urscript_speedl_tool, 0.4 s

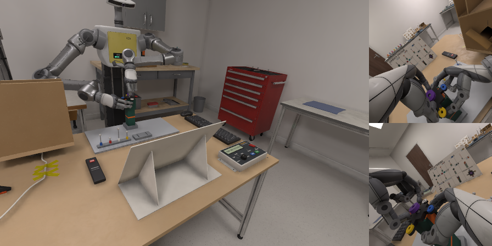R -309 375 1047, 76 31 57, 60 0 -80, 55, tips 13 15 134, 26 87 136, 7 87 135, -11 43 71. L -303 327 1055, -1 100 0, -40 0 92, 18, tips 16 -27 123, 17 -74 123, 7 -47 80, -11 -43 71. Base. Camera 557, 4 42 91, 100 -10 0

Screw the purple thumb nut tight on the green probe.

speedl(in_tool([0.000, -0.001, 0.010, 0.00, 0.00, 0.00]), a=5) # right
rq_move(119) # right
set_thumb([0.000, 0.000, 0.000]) # right
set_index([0.000, 0.000, 0.000]) # right
set_middle([0.000, 0.000, 0.000]) # right
set_ring([0.000, 0.000, 0.000]) # right
speedl(in_tool([0.001, -0.001, -0.001, 0.00, 0.01, -0.13]), a=5) # left
rq_move(211) # left
set_thumb([0.000, 0.000, 0.000]) # left
set_index([0.000, 0.000, 0.000]) # left
set_middle([0.000, 0.000, 0.000]) # left
set_ring([0.000, 0.000, 0.000]) # left
set_base([0.000, 0.000, 0.000])
